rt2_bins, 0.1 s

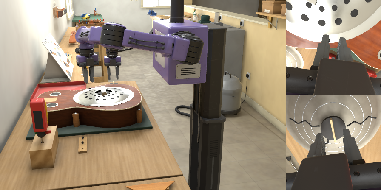R 323 -371 66, 0 1 -100, 100 0 0, 36. L 460 -85 140, 0 0 -100, 95 30 0, 18. Base. Camera 439 1378 552, -15 -93 -32, -99 17 -2

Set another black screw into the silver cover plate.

0 128 128 128 128 128 128 158 129 146 128 128 128 125 206 128 128 128
